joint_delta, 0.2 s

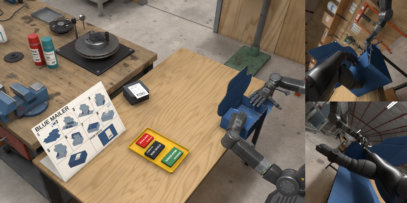R joints 35 26 -25 62 111 -76 -99, 511 -131 796, 16 62 -77, -4 78 62, 96, tips 122 16 46, 24 145 95, 4 153 102, -18 144 98, -41 124 84. L joints 32 21 -10 79 97 -76 -85, 526 112 879, 28 -61 -74, 2 77 -64, 58, tips 15 -8 125, 24 -83 125, 6 -79 125, -10 -40 66, -22 -39 60. Torso joints 282. Base. Camera 208 1316 2093, 43 -60 -68, -81 -59 0

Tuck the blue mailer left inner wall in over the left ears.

R500499497497495501501500t500500500i502498502m500500500r500499501l500499502 L492520469568417540530497t500500500i499502500m500505500r500500500l500499500 B500500500
